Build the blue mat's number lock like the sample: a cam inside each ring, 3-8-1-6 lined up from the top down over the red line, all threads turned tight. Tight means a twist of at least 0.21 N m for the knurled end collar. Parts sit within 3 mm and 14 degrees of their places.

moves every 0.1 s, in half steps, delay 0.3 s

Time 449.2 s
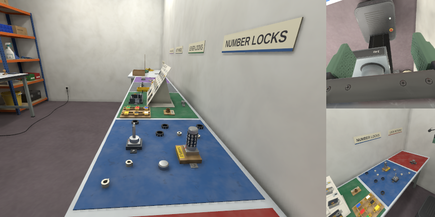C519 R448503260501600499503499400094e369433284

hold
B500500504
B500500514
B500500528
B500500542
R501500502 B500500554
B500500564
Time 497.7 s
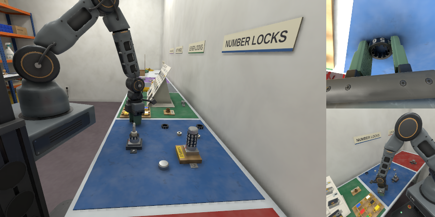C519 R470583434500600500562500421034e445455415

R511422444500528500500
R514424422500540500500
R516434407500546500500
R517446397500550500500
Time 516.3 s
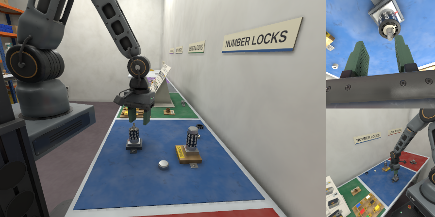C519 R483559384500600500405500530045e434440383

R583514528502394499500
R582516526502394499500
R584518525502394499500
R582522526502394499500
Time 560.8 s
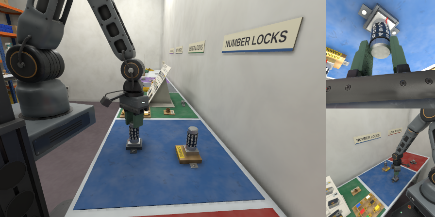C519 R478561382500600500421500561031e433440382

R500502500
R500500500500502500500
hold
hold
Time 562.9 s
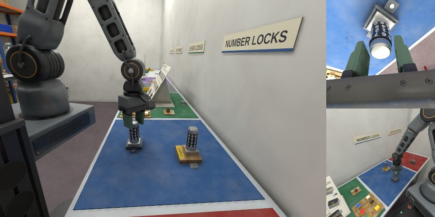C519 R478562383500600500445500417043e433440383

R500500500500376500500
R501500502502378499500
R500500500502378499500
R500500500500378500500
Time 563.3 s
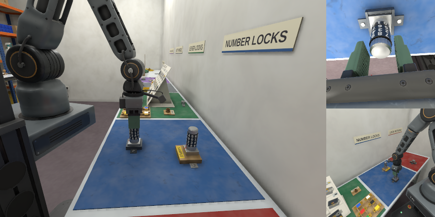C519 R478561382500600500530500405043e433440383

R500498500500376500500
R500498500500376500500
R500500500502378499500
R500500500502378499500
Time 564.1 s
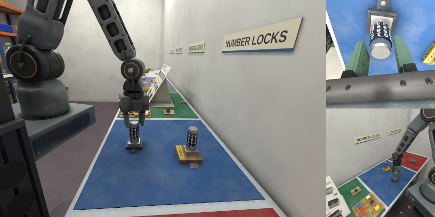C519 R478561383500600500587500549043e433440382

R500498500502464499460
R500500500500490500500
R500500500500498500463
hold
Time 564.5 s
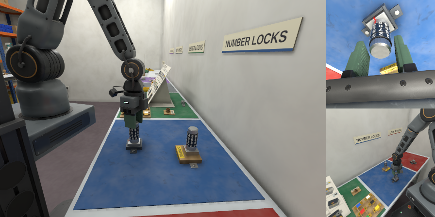C519 R478561383500600500532500595043e433440383

hold
hold
hold
R500500500498542501500
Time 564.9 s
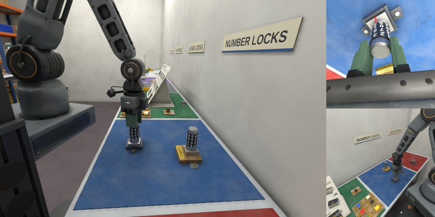C519 R478561383500600500524500597031e433440382

R500502500498582501500
R500502500498600501500
R500502500500602500500
R500502500498604501500
R500502500498604501500
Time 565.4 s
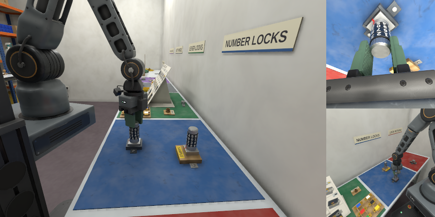C519 R478561383500600500558500582031e433440383

R500502500498602501500
R498502501498602501500
R498502501498602501500
R498502501499598503500
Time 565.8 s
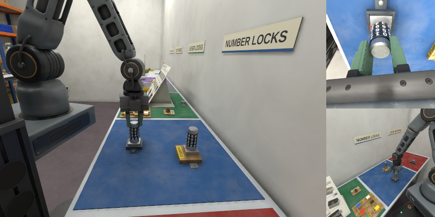C519 R478561383500600500598499520031e433440382

R500502500501584502500
R498502501501568502500
R498502501501554502500
R498502501501546502500
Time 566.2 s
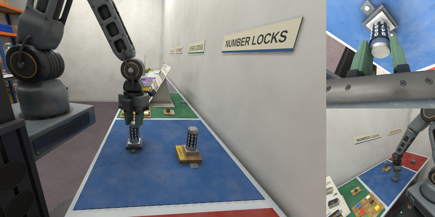C519 R478561382500600500587499451031e433440383

R498502501501542502500
R498502501501540502500
R498502501501540502500
R498502501500540500500
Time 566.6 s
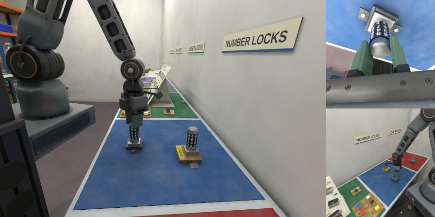C519 R478561382501600500563500422031e433440383

R500500500500498500500
hold
hold
hold
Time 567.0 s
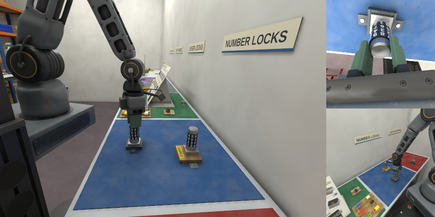C519 R478561382501600500541500409031e433440383

hold
R500500500500510500500
R500500500500522500500
R500500500500530500500
R500500500500530500500
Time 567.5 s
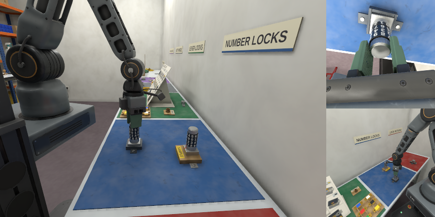C519 R478561382500600500548500412031e433440382

R500500500500520500500
hold
hold
R500500500501504502529
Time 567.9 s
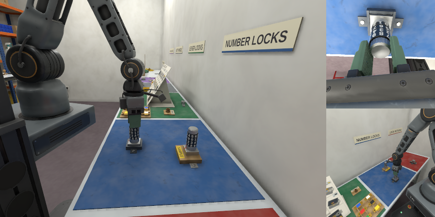C519 R478561382500600500531500405031e433440382

R500496500
R498476501
R496448500
R487416500
R478406501
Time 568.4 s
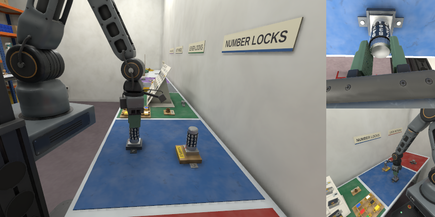C519 R478561382500600500530500405031e433440382

R464412501
R453428501
R454452500
R463472499
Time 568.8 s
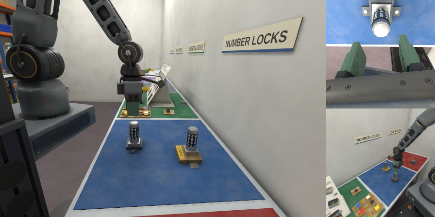C519 R475546382500600500529500404060e418435383

R479488500
hold
R498500501
hold
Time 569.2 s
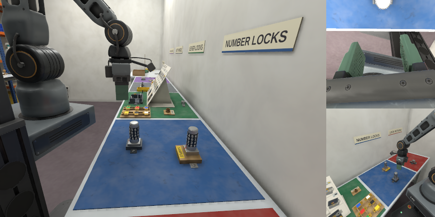C519 R466535383500600500529500404060e401433383

R500500500
hold
hold
hold
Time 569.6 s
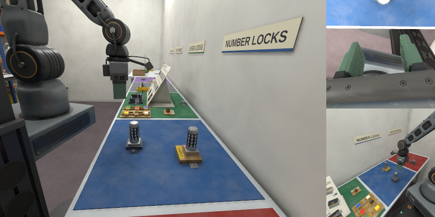C519 R465535383500600500529500404060e399433383

hold
hold
hold
hold
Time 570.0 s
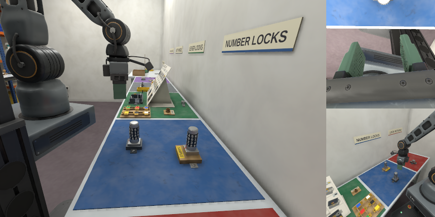C519 R465535383500600500529500404060e399433383

hold
hold
hold
hold
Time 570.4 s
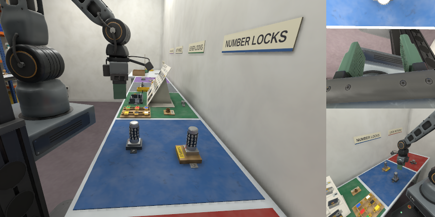C519 R465535383500600500529500404060e399433383

hold
hold
hold
hold
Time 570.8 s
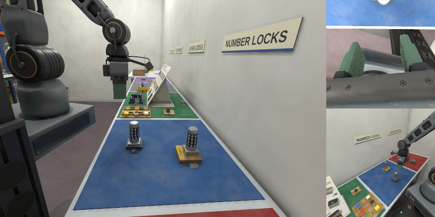C519 R465535383500600500529500404060e399433383

done
